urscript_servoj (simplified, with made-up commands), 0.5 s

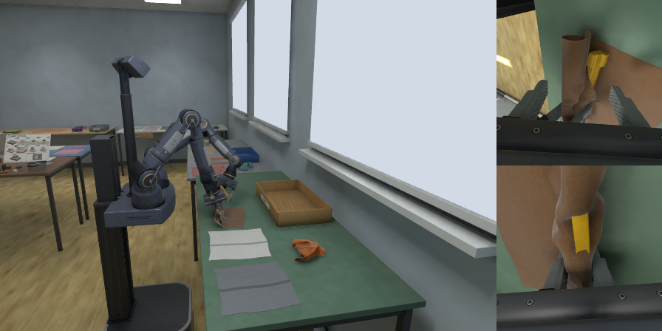R joints -32 50 -24 123 -56 -4 -19, 420 -86 31, 27 15 -95, -96 0 -27, 26. L joints 1 60 22 83 -15 64 -56, 437 8 81, -42 -30 -85, 89 1 -45, 80. Torso joints 594. Base. Camera 312 -1622 688, 17 95 -25, 99 -17 0
right: servoj([-0.5567, 0.8770, -0.4205, 2.1388, -0.9858, -0.0704, -0.3396])
right: rq_move(195)
left: servoj([0.0090, 1.0531, 0.3835, 1.4532, -0.2567, 1.1245, -0.9810])
left: rq_move(69)
set_torso([0.594])
set_base([0.000, 0.000, 0.0000])

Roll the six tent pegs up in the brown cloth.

right: servoj([0.0389, 0.8568, 0.2548, 1.9389, -0.8194, 0.5435, -0.6953])
right: rq_move(203)
left: servoj([-0.0242, 0.9253, 0.3623, 1.6678, -0.3400, 0.8545, -0.9347])
set_base([0.000, 0.000, -0.0001])
